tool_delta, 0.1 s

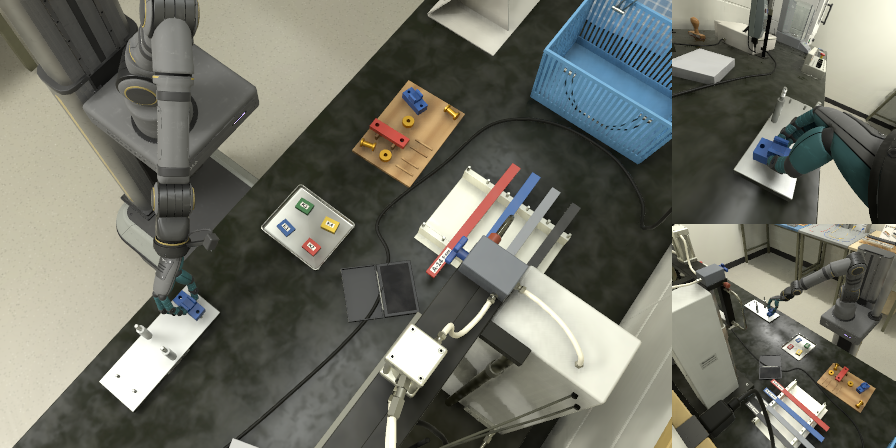R -279 1204 318, 34 89 -29, -65 0 -76, 20, tips 12 23 104, 17 54 105, 3 57 106. Base. Camera 1222, 0 93 37, 100 0 0

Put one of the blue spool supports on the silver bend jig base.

R496501506502507502485t501514496i499491497m500494498 B500500500
